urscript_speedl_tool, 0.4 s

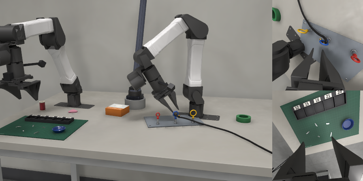R -417 275 1104, 3 100 4, 94 -2 -33, 75. L 153 347 1160, 50 86 7, -84 51 -19, 22. Camera 403, 0 22 97, 100 1 0

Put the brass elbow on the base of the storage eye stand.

speedl(in_tool([0.000, 0.000, 0.000, 0.00, 0.00, 0.00]), a=5) # right
rq_move(0) # right
speedl(in_tool([0.001, 0.000, 0.003, 0.03, 0.02, 0.04]), a=5) # left
rq_move(179) # left
